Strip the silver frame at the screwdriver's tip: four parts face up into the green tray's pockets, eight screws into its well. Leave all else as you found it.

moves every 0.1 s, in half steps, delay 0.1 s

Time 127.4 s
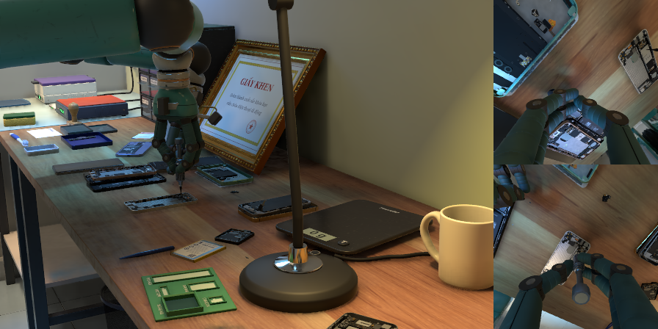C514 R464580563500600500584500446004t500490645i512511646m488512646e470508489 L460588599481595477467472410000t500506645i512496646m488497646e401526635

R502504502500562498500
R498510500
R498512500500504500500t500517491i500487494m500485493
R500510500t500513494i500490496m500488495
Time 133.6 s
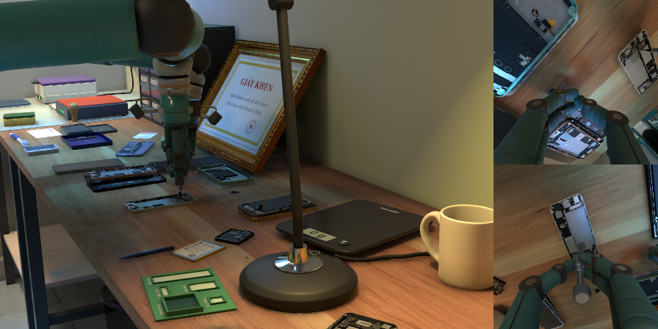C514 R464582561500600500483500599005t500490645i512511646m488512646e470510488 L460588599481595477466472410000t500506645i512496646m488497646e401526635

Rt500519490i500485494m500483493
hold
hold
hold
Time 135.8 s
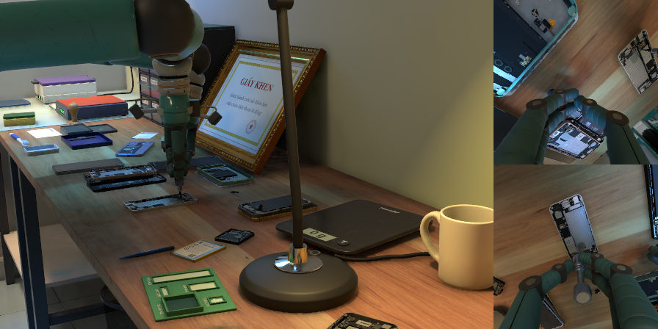C514 R464582561500600500483500599004t500490645i512511646m488512646e470510488 L460588599481595477466472410000t500506645i512496646m488497646e401526635

hold
Rt500519490
hold
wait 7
R500502500
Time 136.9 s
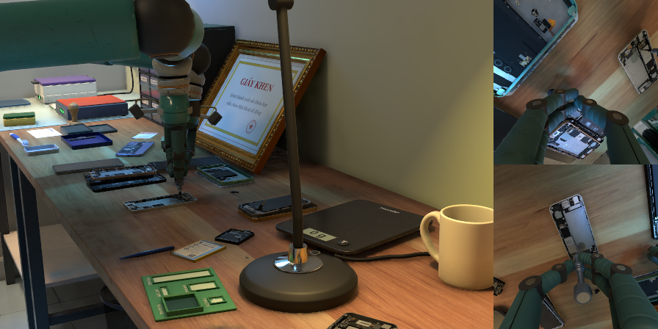C514 R464582561500600500483500599004t500490645i512511646m488512646e470510488 L460588599481595477466472410000t500506645i512496646m488497646e401526635

R500498500
hold
Rt500517492i500487495m500485494
R500502500t500513494i500490496m500488495
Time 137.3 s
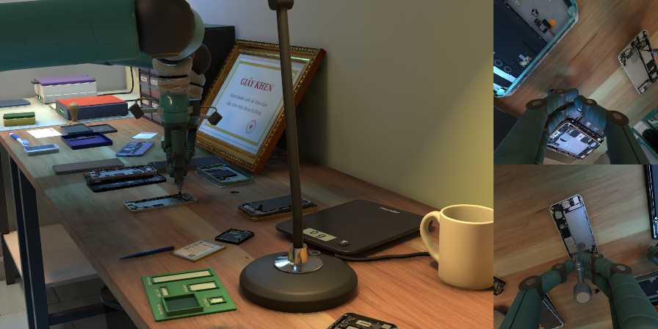C514 R464582561500600500483500599004t500490645i512511646m488512646e470510488 L460588599481595477467472410000t500506645i512496646m488497646e401526635

hold
R500504500
R500506500
Rt500514493i500489495m500487494
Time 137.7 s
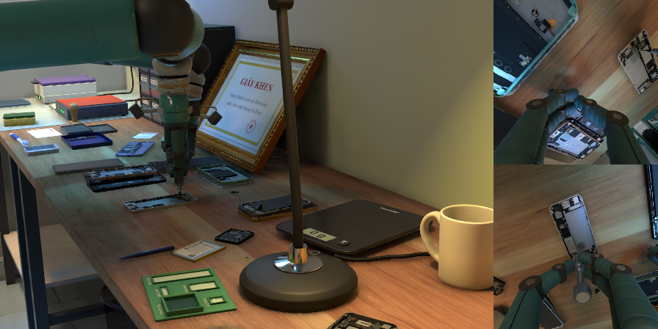C514 R464582561500600500483500599005t500490645i512511646m488512646e470511488 L460588599481595477466472410000t500506645i512496646m488497646e401526635

Rt500516492i500487495m500486494
Rt500519491i500486494m500484493
Rt500520490
hold
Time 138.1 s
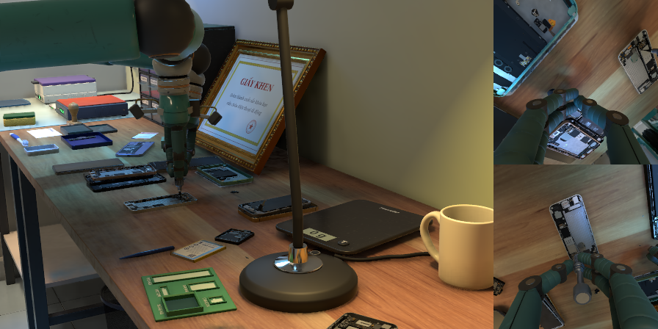C514 R464582561500600500483500599004t500490645i512511646m488512646e470511488 L460588599481595477467472410000t500506645i512496646m488497646e401526635

hold
hold
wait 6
R500504498500472500500
R502504498498442500500e500498500
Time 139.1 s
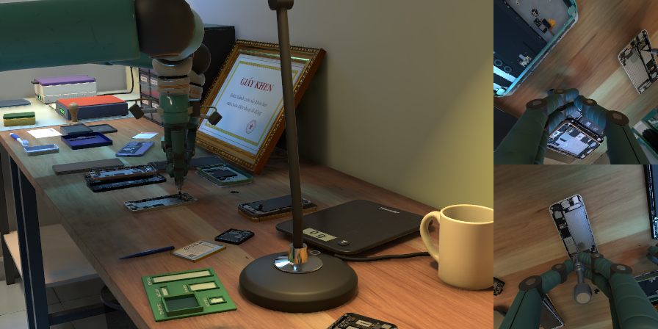C514 R464582561500600500476500597004t500490645i512511646m488512646e470511488 L460588599481595477466472410000t500506645i512496646m488497646e401526635

R502504500498420500500
R502504500500408500500
R502504500500402500500e500502500
R502504500498400500500
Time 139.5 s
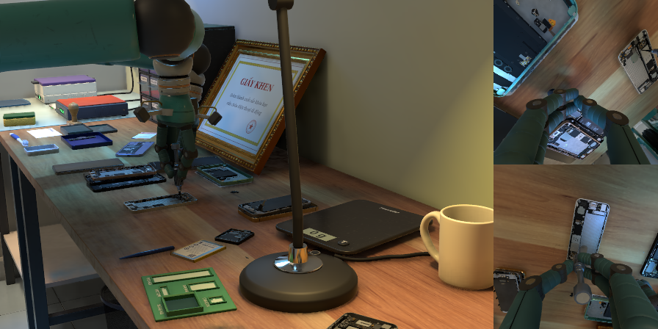C514 R465582561500600500423500564004t500490645i512511646m488512646e470511488 L460588599481595477466472410000t500506645i512496646m488497646e401526635

R502504502498400500500
R502504502500406500500
R500504500500440500500e500500500
hold
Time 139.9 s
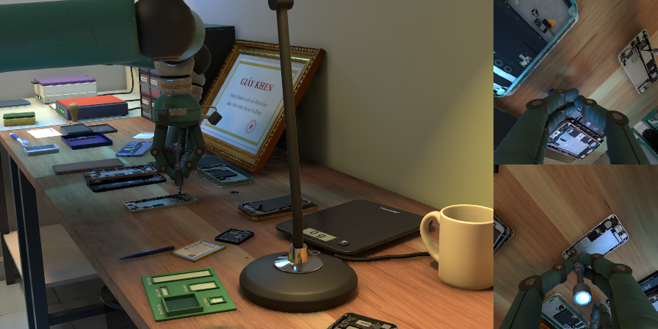C514 R465582561500600500400500508004t500490645i512511646m488512646e470511488 L460588599481595477466472410000t500506645i512496646m488497646e401526635

hold
hold
hold
hold
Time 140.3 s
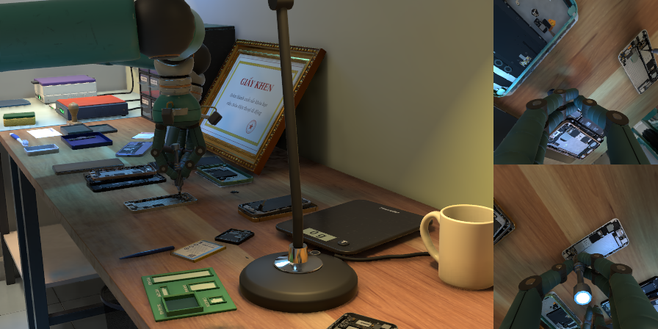C514 R465582561500600500400500506004t500490645i512511646m488512646e470511488 L460588599481595477466472410000t500506645i512496646m488497646e401526635

hold
hold
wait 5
R500502500
R500498500
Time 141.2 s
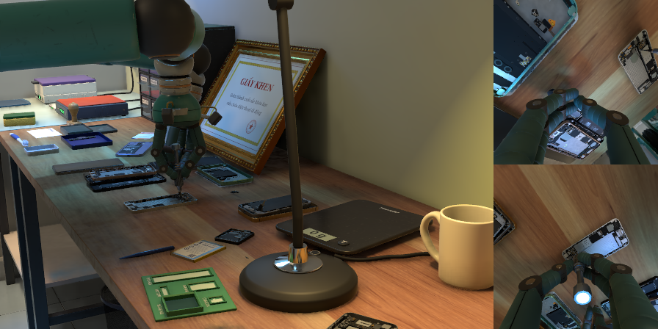C514 R465582561500600500400500506004t500490645i512511646m488512646e470511488 L460588599481595477466472410000t500506645i512496646m488497646e401526635

hold
R500500500500498500500t500514494i500490496m500488495
Rt500513494
R500502500
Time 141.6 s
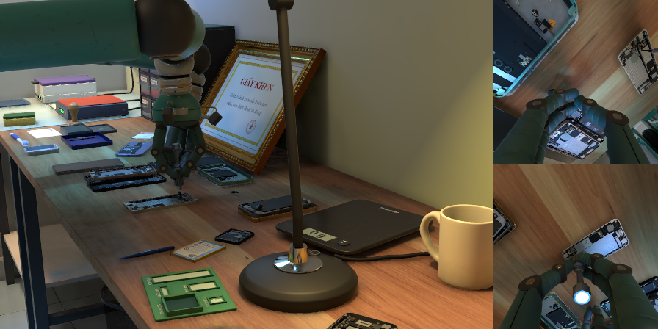C514 R465582561500600500400500506005t500490645i512511646m488512646e470511488 L460588599481595477466472410000t500506645i512496646m488497646e401526635

R500504502
hold
R500504500t500515493i500489495
Rt500517492i500488495m500486494
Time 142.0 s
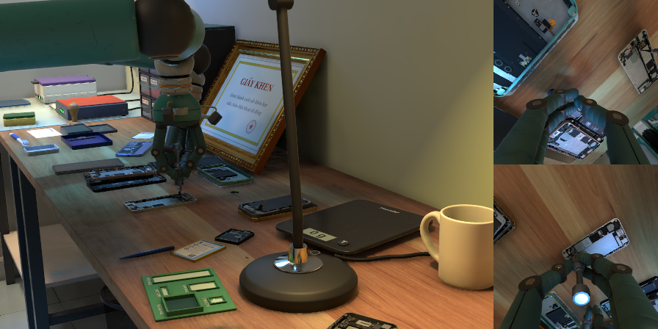C514 R465582562500600500400500505005t500490645i512511646m488512646e470511488 L460588599481595477466472410000t500506645i512496646m488497646e401526635

Rt500519490i500486494m500485493
Rt500520490m500484493
hold
hold
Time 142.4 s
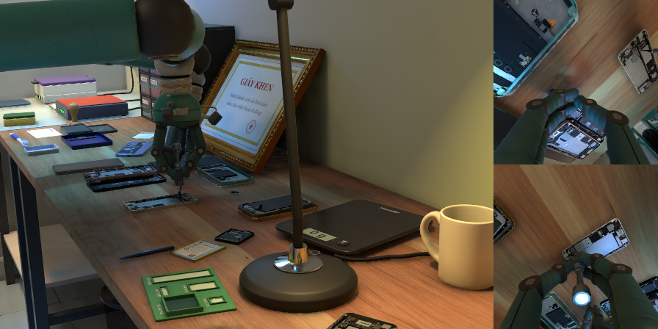C514 R465582562500600500400500505004t500490645i512511646m488512646e470511488 L460588599481595477467472410000t500506645i512496646m488497646e401526635

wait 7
R500504500500496500500
R500504500500472500500
R500504500500446500500
R500504502498422500500e500502500
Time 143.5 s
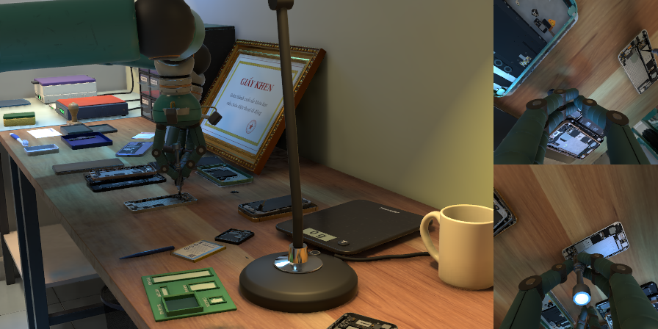C514 R465582562500600500400500492004t500490645i512511646m488512646e470511488 L460588599481595477466472410000t500506645i512496646m488497646e401526635

R500506502498408500500
R498506502500402500500
R498504502500402500500e500502500
R498504502500402500500
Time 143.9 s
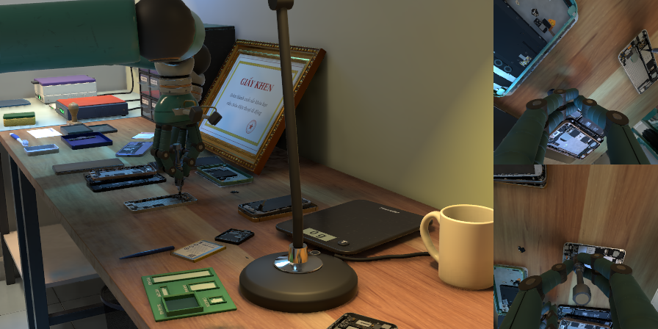C514 R465582562500600500432500426004t500490645i512511646m488512646e470512489 L460588599481595477466472410000t500506645i512496646m488497646e401526635

R498504502498408500500
R500504500498442500500e500500500
R500504500500476500500
R500504500
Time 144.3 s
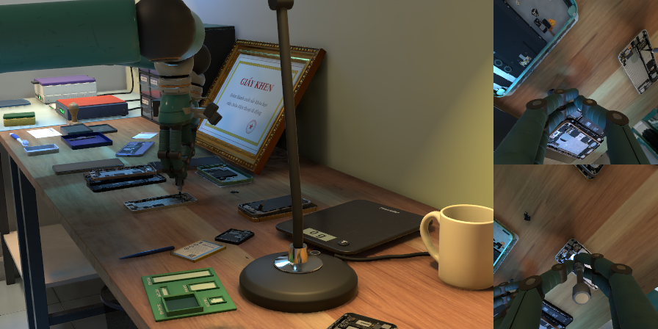C514 R465582562500600500471500404004t500490645i512511646m488512646e470512489 L460588599481595477467472410000t500506645i512496646m488497646e401526635

Rt500517492i500487495m500486494
Rt500518491i500486494m500485493
Rt500519490m500484493
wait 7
R500500500
R500494500
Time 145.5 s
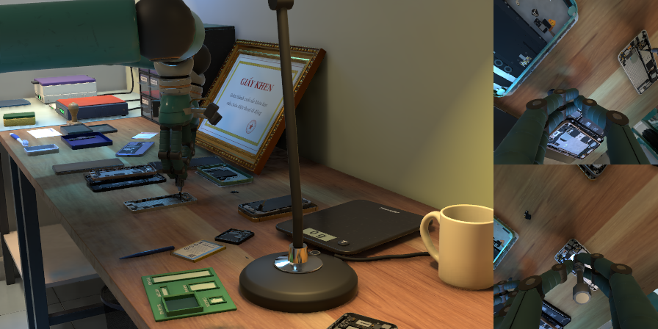C514 R465582563500600500471500404004t500490645i512511646m488512646e470512489 L460588599481595477467472410000t500506645i512496646m488497646e401526635

R500488500t500517492i500487495m500486494
R500482500500508500500t500513494i500490496m500489495
R500488500500542500500
R502494500500580500500e500492498
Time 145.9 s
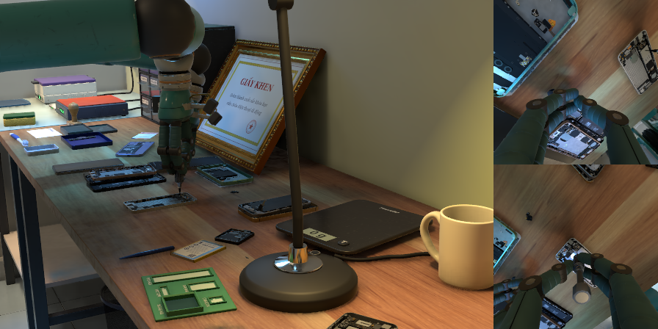C514 R465580562500600500465500406005t500490645i512511646m488512646e470511489 L460588599481595477466472410000t500506645i512496646m488497646e401526635

R502500498500598500500
R502500498502602500500t500516493i500488495m500487495
R501500496502602500500t500518491i500487494m500485494e500494498
R501498496500604500500t500520490i500485493m500484493
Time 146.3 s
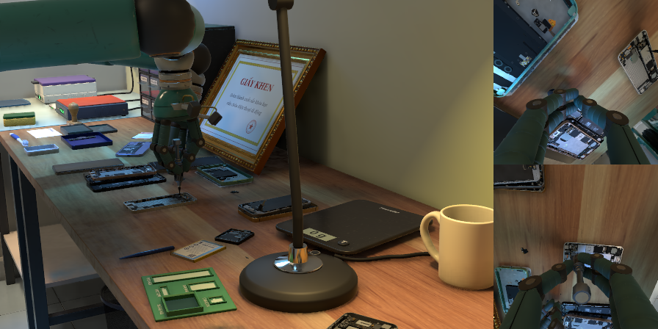C514 R465580562500600500408500460004t500490645i512511646m488512646e470510488 L460588599481595477466472410000t500506645i512496646m488497646e401526635

R500498498500604500500
R498502498500602500500
R498500498500602500500t500519490e500494498
R498500498500602500500
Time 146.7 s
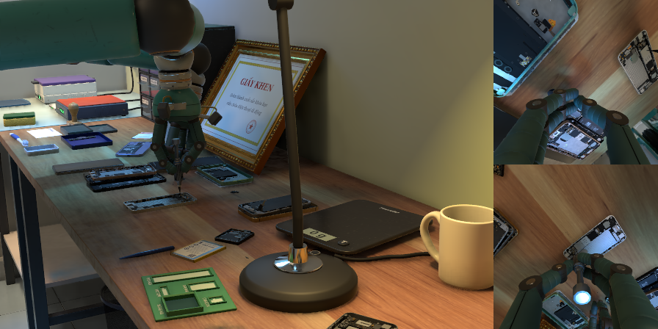C514 R465580561500600500406500534004t500490645i512511646m488512646e470509488 L460588599481595477467472410000t500506645i512496646m488497646e401526635

R498500498500602500500
R498500498502602500500e500496498
R498500498502604500500
R498500498500604500500
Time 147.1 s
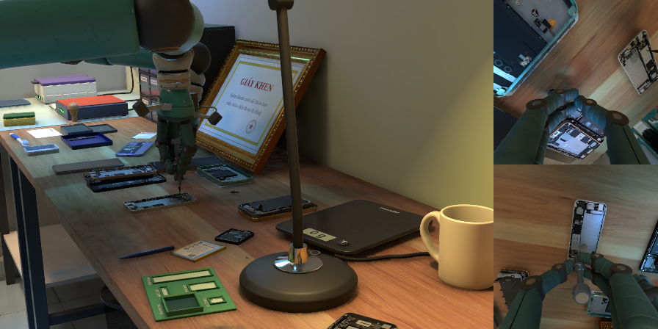C514 R465580561500600500447500585004t500490645i512511646m488512646e470508488 L460588599481595477466472410000t500506645i512496646m488497646e401526635

R496500501500602502500e500496500
R496500503500594500500
R498500500500562500500
hold
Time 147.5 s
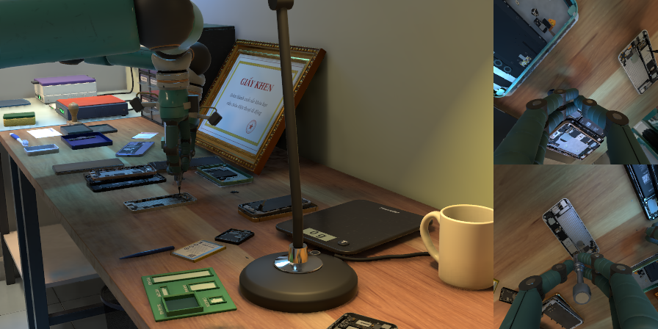C514 R464580561500600500517500599004t500490645i512511646m488512646e470508488 L460588599481595477467472410000t500506645i512496646m488497646e401526635

Rt500517492i500487495m500485494
Rt500513494i500490496m500488495
hold
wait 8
R500500500500544500500
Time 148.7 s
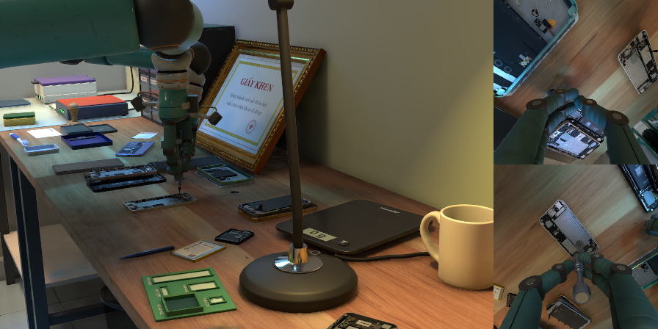C514 R464580561500600500518500598005t500490645i512511646m488512646e470508488 L460588599481595477467472410000t500506645i512496646m488497646e401526635

R498500502500588500500e499490504
R498500502500604500500t500515493i500489495
R499498504502604500500t500517492i500487495m500486494
R498500502500606500500t500519490i500486493m500484493
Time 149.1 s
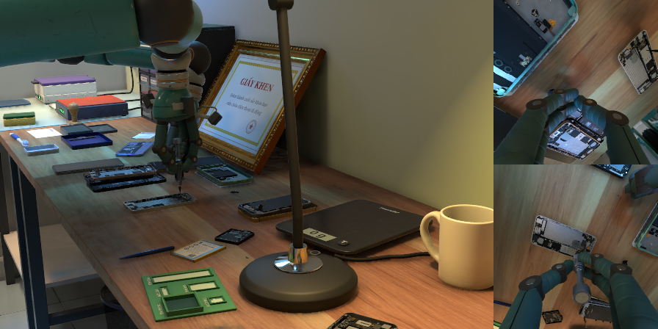C514 R464580562500600500577500564004t500490645i512511646m488512646e469507489 L460588599481595477466472410000t500506645i512496646m488497646e401526635

R500500502500606500500i500485493
R501500504500606500500e499492504
R501500504502606500500t500519490
R501498504500606500500
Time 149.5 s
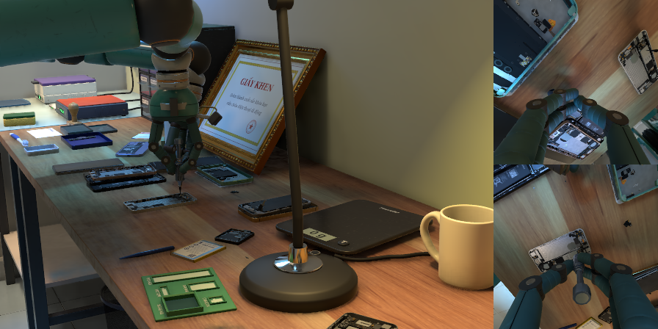C514 R464580562500600500600500491004t500490645i512511646m488512646e469506489 L460588599481595477467472410000t500506645i512496646m488497646e401526635

R502500502500606500500
R502500502500606500500e499492504
R502500502500598500500
R500504502500562500500
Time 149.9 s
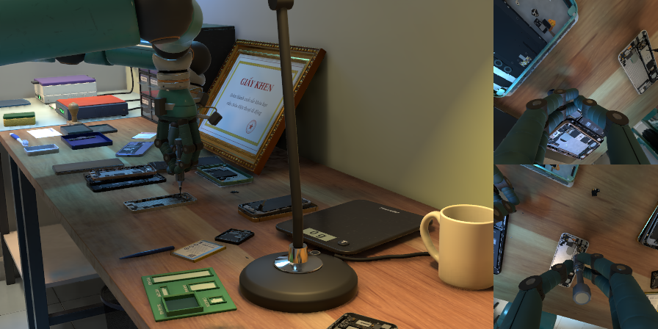C514 R464580563500600500566500425004t500490645i512511646m488512646e469505490 L460588599481595477467472410000t500506645i512496646m488497646e401526635

R500510500
R500512500500504498500t500517492i500487495m500485494
R500510500t500513494i500490496m500488495
hold
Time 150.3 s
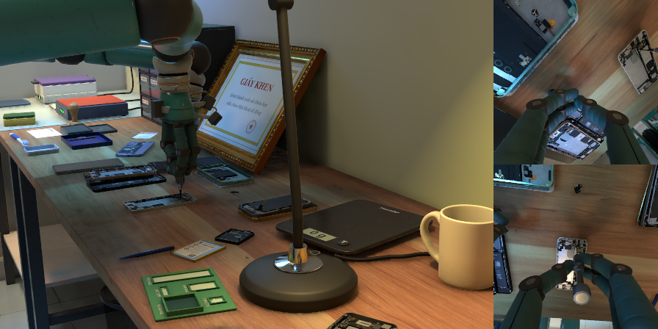C514 R464582563500600500558499419004t500490645i512511646m488512646e469506490 L460588599481595477466472410000t500506645i512496646m488497646e401526635

R500504500
R500504500
R500504500
Rt500516492i500488495m500487494
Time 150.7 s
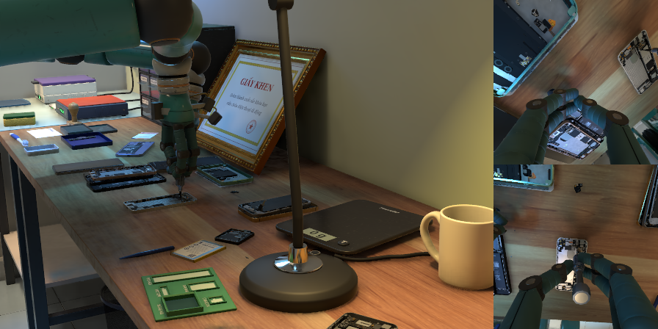C514 R464582563501600500558499419005t500490645i512511646m488512646e469506491 L460588599481595477466472410000t500506645i512496646m488497646e401526635

Rt500518491i500487494m500485493
Rt500520490i500485493m500484493
hold
hold
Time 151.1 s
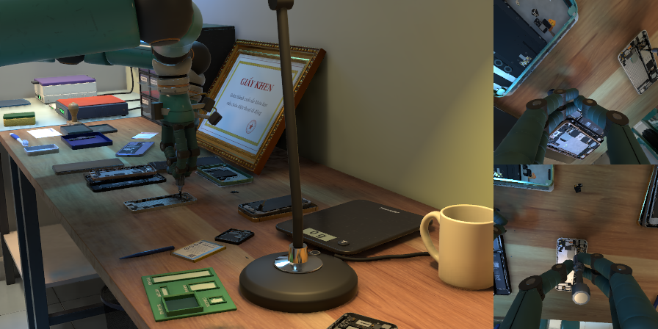C514 R464582563501600500558499419004t500490645i512511646m488512646e469506491 L460588599481595477467472410000t500506645i512496646m488497646e401526635

hold
hold
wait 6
R500500500
R500496500
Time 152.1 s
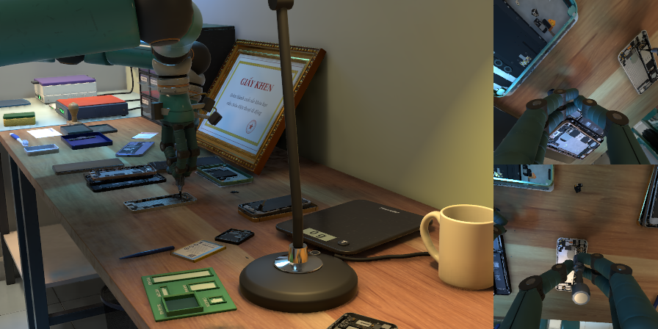C514 R464582563501600500558499419004t500490645i512511646m488512646e469506491 L460588599481595477466472410000t500506645i512496646m488497646e401526635

R500494500
Rt500514493i500490496m500488495
hold
R498500500
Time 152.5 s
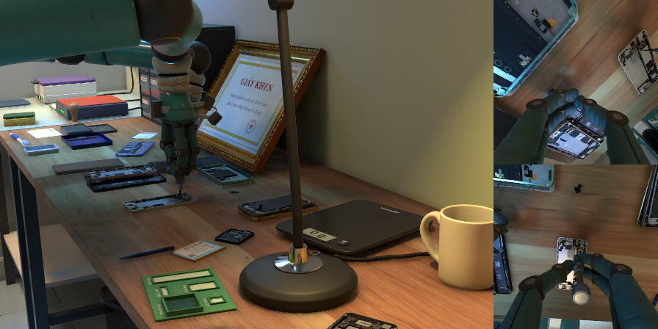C514 R464581563501600500558499419005t500490645i512511646m488512646e469506491 L460588599481595477466472410000t500506645i512496646m488497646e401526635

R498502500
R500504500
R500504500
R500504500
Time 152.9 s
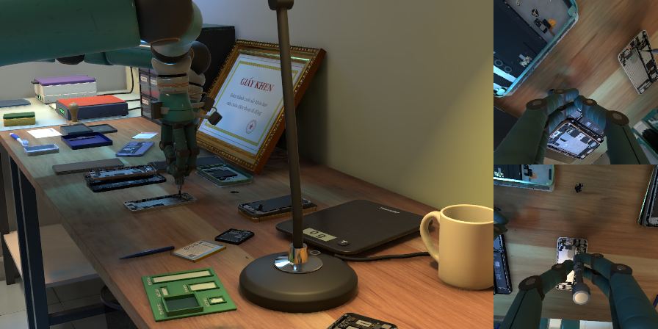C514 R464582563500600500558499419005t500490645i512511646m488512646e469506491 L460588599481595477466472410000t500506645i512496646m488497646e401526635

R500504500
R500504500
Rt500516492i500489495m500487495
Rt500518491i500487494m500486494
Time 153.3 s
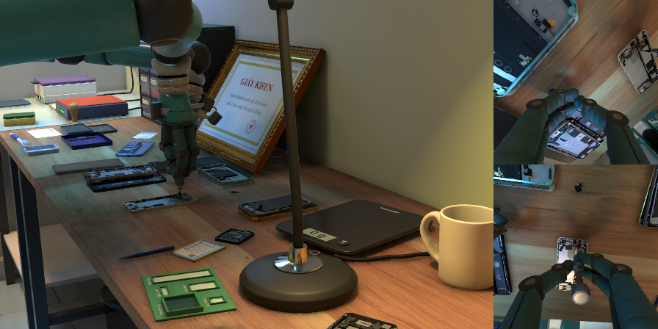C514 R464582563501600500558499419004t500490645i512511646m488512646e469506491 L460588599481595477466472410000t500506645i512496646m488497646e401526635

Rt500520490i500486494m500484493
hold
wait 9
R500504498500470502500
R498504498500438502500e500500500
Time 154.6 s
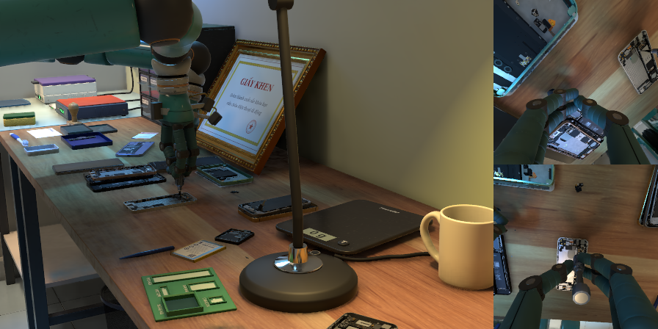C514 R464582563500600500560499420004t500490645i512511646m488512646e469507491 L460588599481595477466472410000t500506645i512496646m488497646e401526635

R498504498500416500500
R498504498500404500500
R497504496498396500500
R499504496498394500500e500502500
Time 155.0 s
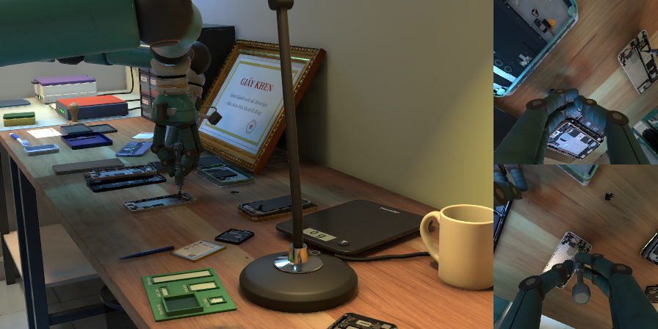C514 R463582563500600500596500471004t500490645i512511646m488512646e469507490 L460588599481595477466472410000t500506645i512496646m488497646e401526635

R497504496500396500500
R499504496500396500500
R499504494500394500500
R499504496498402500500e501502494
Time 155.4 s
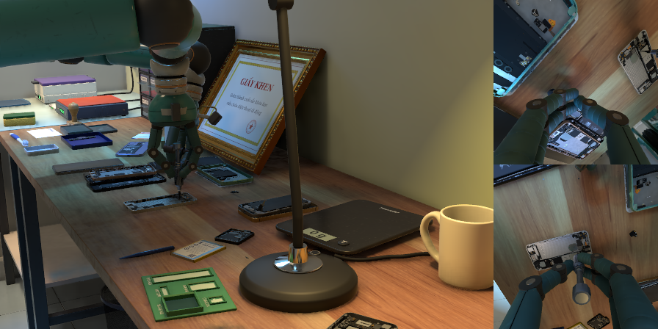C514 R463582562500600500589500545004t500490645i512511646m488512646e470508489 L460588599481595477466472410000t500506645i512496646m488497646e401526635

R502504498498438500500
R500502500500476500500
hold
hold
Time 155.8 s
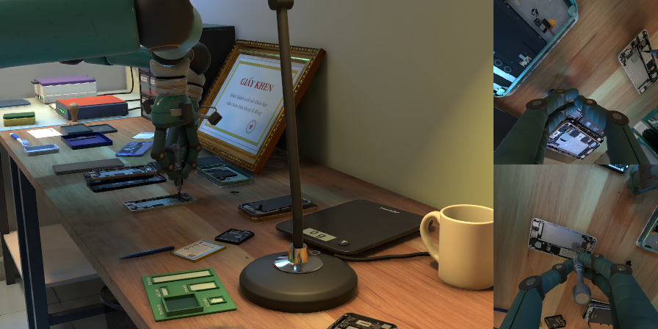C514 R463582562500600500566500575004t500490645i512511646m488512646e470508489 L460588599481595477467472410000t500506645i512496646m488497646e401526635

hold
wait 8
R500498500
R500494500
R500494500t500517491i500488495m500486494
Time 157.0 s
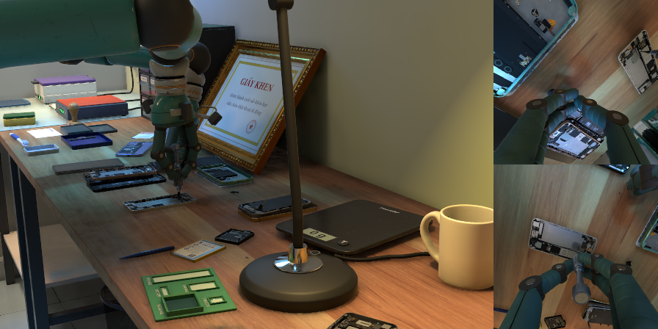C514 R463582562500600500566500575004t500490645i512511646m488512646e470508489 L460588599481595477467472410000t500506645i512496646m488497646e401526635

Rt500514493i500491496m500489495
R502498500
hold
R502500500i500490496
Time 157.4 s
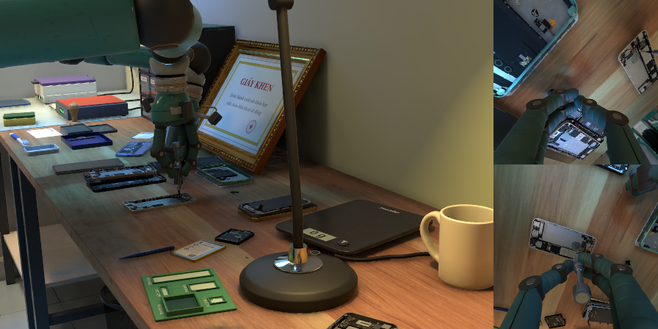C514 R463581562500600500566500575005t500490645i512511646m488512646e470508489 L460588599481595477466472410000t500506645i512496646m488497646e401526635

R500504500
hold
R500504500
R500504500
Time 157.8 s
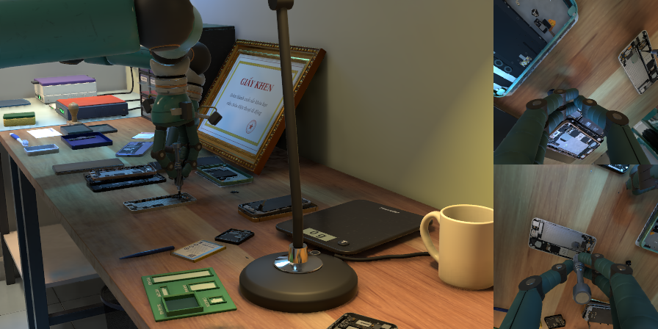C514 R463582562500600500567500575005t500490645i512511646m488512646e470508489 L460588599481595477466472410000t500506645i512496646m488497646e401526635

R500506500
Ri500489496m500487495
Rt500516492i500487495m500486495
Rt500518491i500486494m500484494
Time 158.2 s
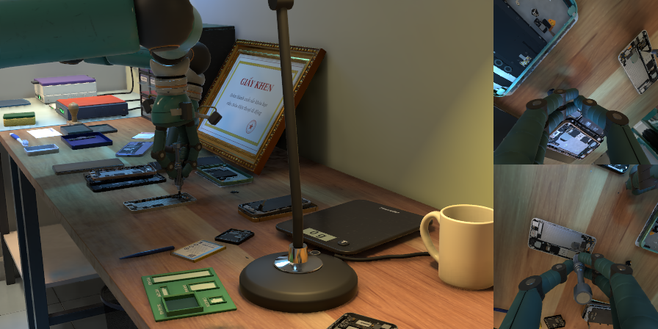C514 R463582562500600500567499575004t500490645i512511646m488512646e470508489 L460588599481595477466472410000t500506645i512496646m488497646e401526635

Rt500519490i500485494m500483493
hold
Rm500484493
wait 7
R500500500
R500498498
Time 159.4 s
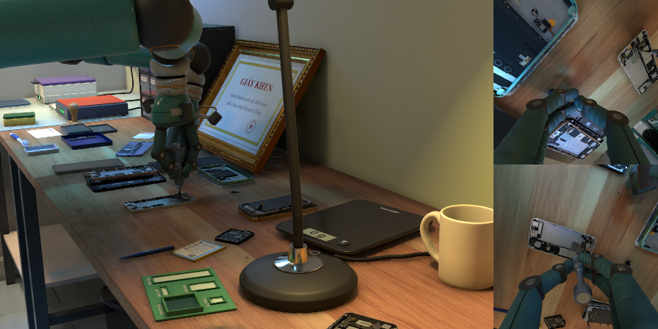C514 R463582562500600500567500575004t500490645i512511646m488512646e470508489 L460588599481595477466472410000t500506645i512496646m488497646e401526635

hold
Rt500514493i500490495m500488495
R500500500t500513494i500490496
R500502500
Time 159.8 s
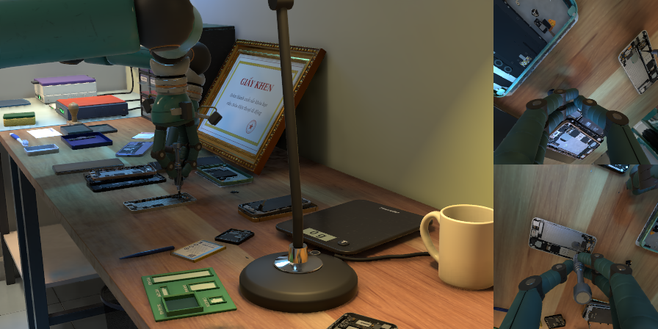C514 R463582561500600500567500575004t500490645i512511646m488512646e470508489 L460588599481595477466472410000t500506645i512496646m488497646e401526635

R500504500
R500504500
Rt500515493
Rt500517492i500488495m500486494
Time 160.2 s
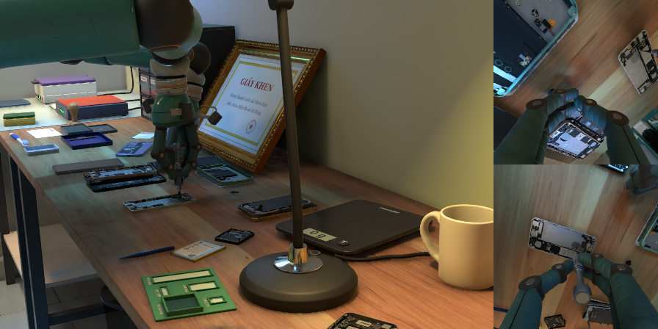C514 R463582561500600500567500575004t500490645i512511646m488512646e470508489 L460588599481595477466472410000t500506645i512496646m488497646e401526635

Rt500519490i500486494m500485493
Rt500520490m500484493
hold
hold
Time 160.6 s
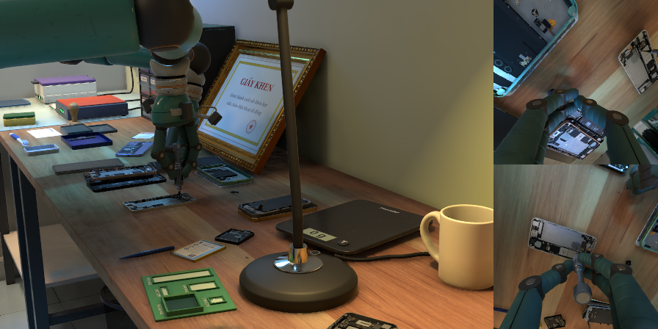C514 R463582561500600500567500575004t500490645i512511646m488512646e470508489 L460588599481595477467472410000t500506645i512496646m488497646e401526635

hold
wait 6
R500500500
R500498500
Rt500517492i500487495m500486494
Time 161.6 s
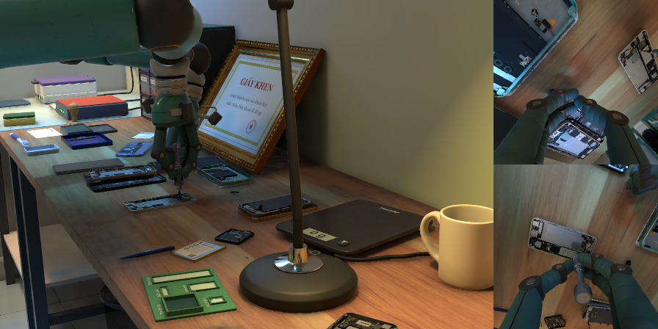C514 R463582561500600500567500575004t500490645i512511646m488512646e470508489 L460588599481595477466472410000t500506645i512496646m488497646e401526635

Rt500513494i500490496m500488496
R502500500
R502502500
R500504500m500488495
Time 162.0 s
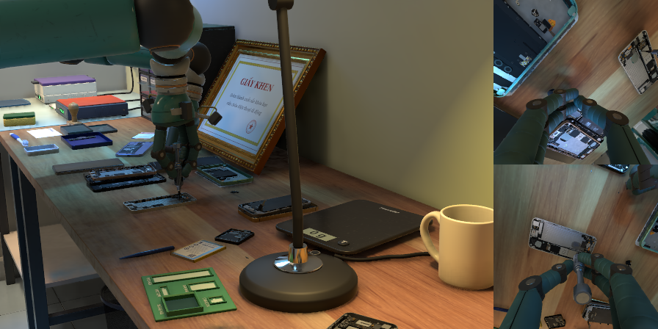C514 R463582561500600500566500575005t500490645i512511646m488512646e470508489 L460588599481595477466472410000t500506645i512496646m488497646e401526635

hold
R500504500t500515493m500487495
Rt500517492i500488495m500486494
Rt500519490i500486494m500484493
